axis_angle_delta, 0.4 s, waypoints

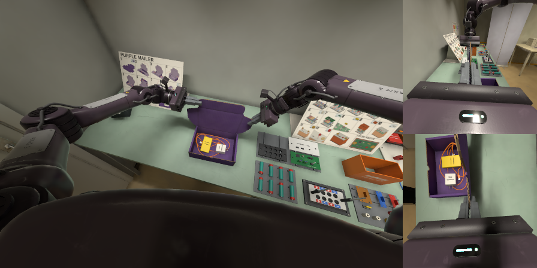R 524 -189 183, 5 50 -87, 99 -12 -2, 2. L 555 58 260, -12 -99 -1, -99 12 -5, 2. Base. Head 6 58. Camera 124 7 699, 52 5 -85, 10 -100 0

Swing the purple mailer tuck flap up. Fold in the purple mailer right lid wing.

right position: 0.4 0.0 0.0; rotation: 0.15 0.99 0.01 1.1; gripper: 0.0
left position: -1.5 0.2 -0.9; rotation: -0.12 -0.99 0.00 37.5; gripper: 0.0
base: 0.0 0.0 0.0
head: -0.1 0.0
